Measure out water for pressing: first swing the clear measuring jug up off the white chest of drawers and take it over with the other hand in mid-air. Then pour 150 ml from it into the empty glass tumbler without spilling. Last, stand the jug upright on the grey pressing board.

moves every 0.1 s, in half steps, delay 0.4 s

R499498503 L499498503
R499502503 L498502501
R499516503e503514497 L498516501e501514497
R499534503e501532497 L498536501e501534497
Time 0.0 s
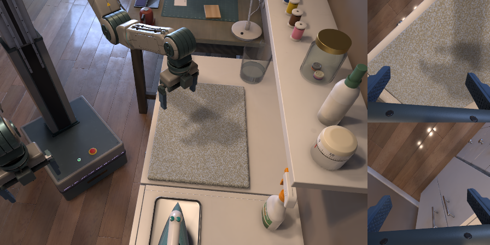C553 R411684338500600500576500565110e356663402 L502684416500600500576500565110e447663480

R498552501e501548497 L499552503e502548499
R500556500e501550497 L498556501e502552499
R498552501e501550497 L498552501e501550497
R499538503e503544497 L499538503e503544497
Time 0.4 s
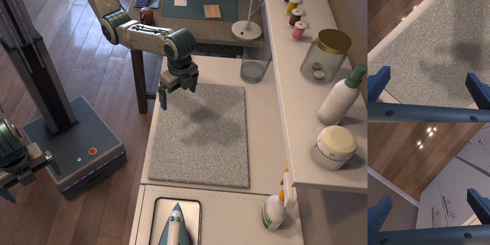C553 R411686338500600500576500565110e356664402 L502686416500600500576500565110e447664480

R497520503 L497518503
hold
hold
hold
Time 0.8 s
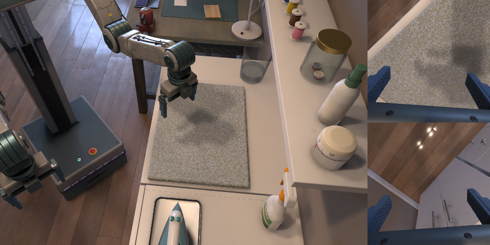C553 R411696338500600500576500565110e356673403 L502696416500600500576500565110e447673481

hold
hold
L508498508498498496460
L516496517495496493460
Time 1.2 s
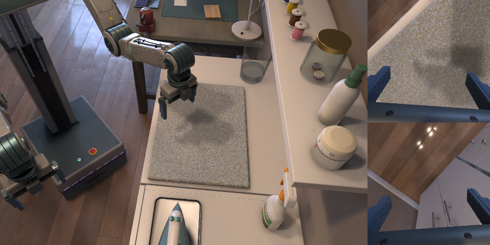C553 R411697338500600500576500565110e356677402 L502698416500600500576500565110e447677480

L530492531493492488460
L544488543489488483500
R499496503 L559484560486484477466
L571482572483478475500
L577482583482474473500
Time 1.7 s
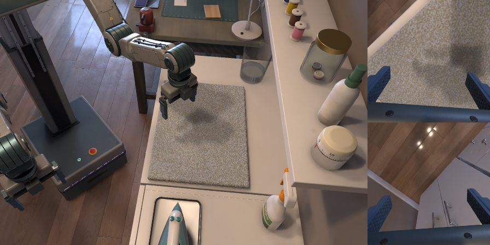C553 R411698338500600500576500565110e356677402 L503698417502600499575499566110e447677481

L580480588482470473500
L579478593485466474500
L578476595486464477500
L579478597485462480500
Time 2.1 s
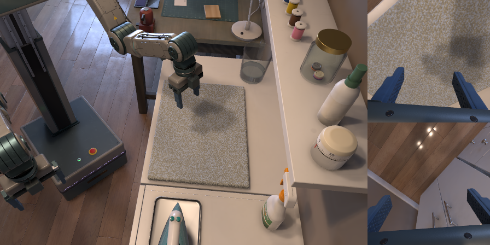C553 R411697338500600500576500565110e356677402 L512696426514599492569496572064e450682490

L577478598486460482500
L578478600487460484500
L577478602489458485500
L576476605490458487500
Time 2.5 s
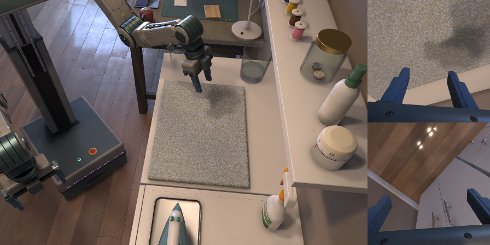C553 R411697338500600500576500565110e356676402 L526692442531594487553494585054e456687506

L573478608492456490500
L572478611492456492500
L571478614493456494500
L569478614495456493500
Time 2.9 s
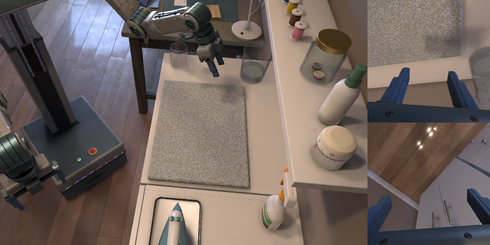C553 R411697338500600500576500565110e356676402 L540689459543590489530497595054e464686522

L567482615496456495500
L561488611496456500500
L555494603495458504500
L544502581494464507500
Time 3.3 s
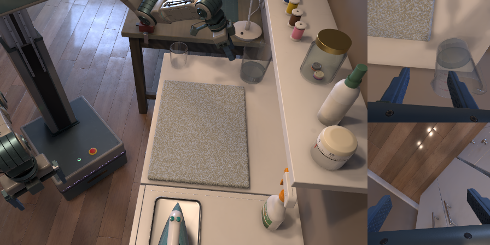C553 R411697338500600500576500565110e356676402 L553686478549587497504501600054e471681537

L533510560493472509500
L518514534493480509500
L509512518494488507500
L502506506495494504500
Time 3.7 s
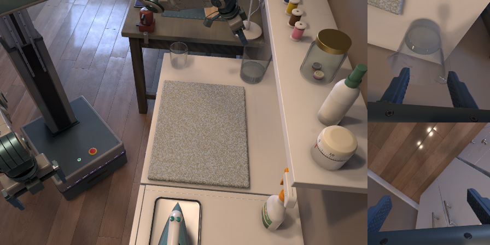C553 R411697338500600500576500565110e356676402 L565684497549587508478504597054e476674548

hold
hold
hold
hold
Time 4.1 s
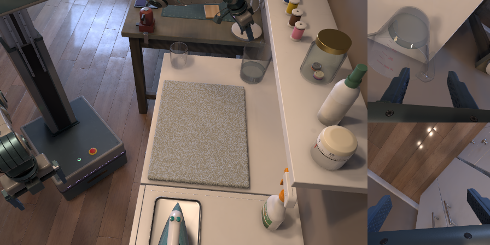C553 R411697338500600500576500565110e356676402 L570687505543590511464506593054e479670550

hold
L494494500
hold
L494494500
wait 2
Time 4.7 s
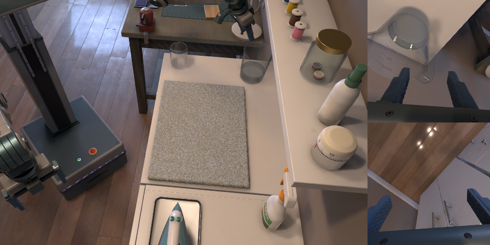C553 R411697338500600500576500565110e356676402 L570687505542590510463507593054e479670551

L501506497
L505516496
L513532495501498502500
L518544497
L524556501
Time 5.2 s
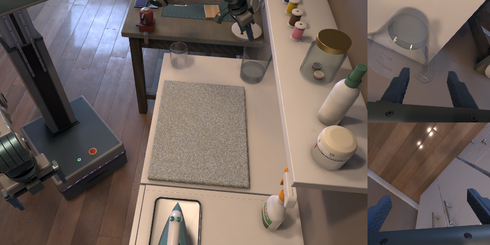C553 R411697338500600500576500565110e356676402 L570687505542590510463507593054e479670551

L526560505
L526558506
L523552508
L518542506
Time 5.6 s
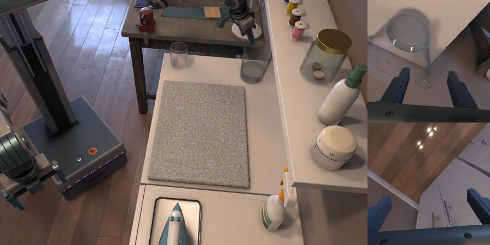C553 R411697338500600500576500565110e356676402 L572692504541591511463506593054e479671548

L512530504
L505516502
hold
hold
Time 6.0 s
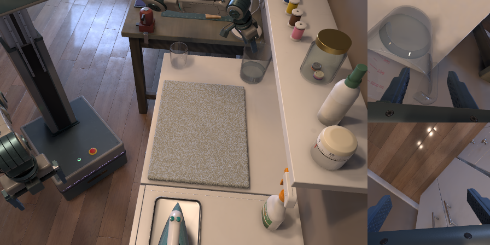C553 R411697338500600500576500565110e356676402 L577703505541591511462506592054e478672545

L496496502502500499460
L498496501500500500460
L498496501500500500460
L498496501499500498460
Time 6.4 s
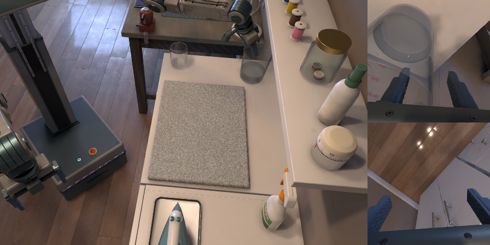C553 R411697338500600500576500565110e356676402 L579708505541591511462506592054e478672544

L496496502499500498476
hold
L496494502500500500500
hold
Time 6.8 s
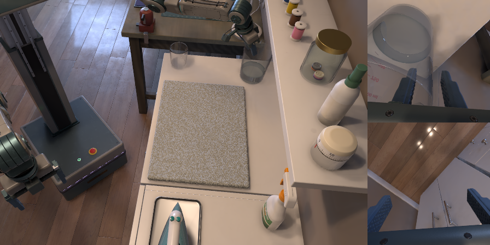C553 R411697338500600500576500565110e356676402 L579708506541591511463506593024e478672544

hold
L496486500
L496476500
L497462499
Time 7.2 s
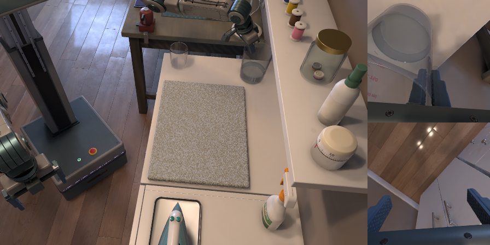C553 R411697338500600500576500565110e356676402 L579708506542590510463507592007e478672544

L497450499
L496448500
L494454500
hold
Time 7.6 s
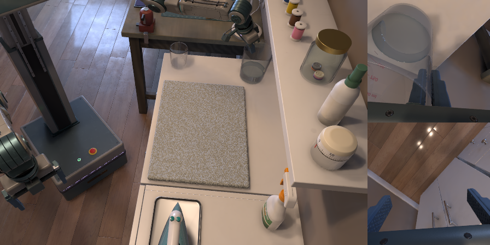C553 R411697338500600500576500565110e356676402 L579707506541591511463505593007e478672544

hold
hold
hold
R499498503501504497500 L492486492497504497500
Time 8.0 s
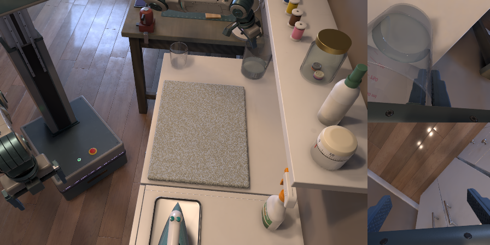C553 R411697338500600500576500565110e356676402 L579700506541591511463505593007e480670544

R503498503501506493500 L486478482497508497500
R510502504502512490500 L475470465497516497500
R518504506505518485500 L464464450497522497500
R525506509508524482500 L455460432497528497500
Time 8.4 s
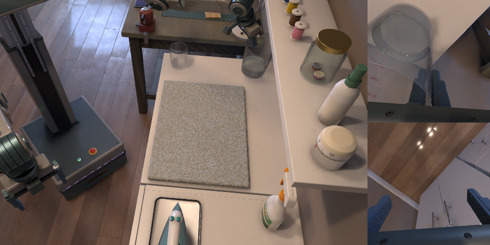C553 R411697338500600500576500565110e356676402 L579699506541591511463505593007e480670544

R531508513512528478500 L447458420498534496500
R537508515516530476500 L438460409498538496500
R539510516521530476500 L436460403497540497500
R540508518523530477500 L435464399497542499500
